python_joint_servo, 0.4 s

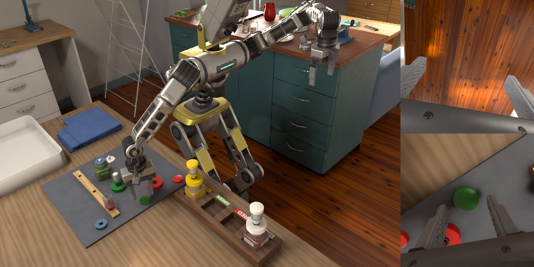R joints 121 22 120 105 64 46 -89, 235 -559 52, 0 0 -100, -32 -95 0, 54. L joints 128 26 -109 77 -57 98 -133, 475 141 332, 0 0 -100, 0 100 0, 110. Torso joints 331. Base. Camera 1089 -933 894, -66 51 -56, 65 76 -8
right.servo_j([2.115, 0.390, 2.090, 1.826, 1.115, 0.800, -1.562])
right.gripper.move(0.054)
left.servo_j([2.242, 0.461, -1.898, 1.344, -0.994, 1.706, -2.319])
left.gripper.move(0.110)
torso.move(0.331)
base.move(0.000, 0.000, 0.000)

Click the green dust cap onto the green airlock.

right.servo_j([2.109, 0.401, 2.111, 1.828, 1.131, 0.777, -1.576])
left.servo_j([2.242, 0.460, -1.898, 1.343, -0.994, 1.706, -2.319])
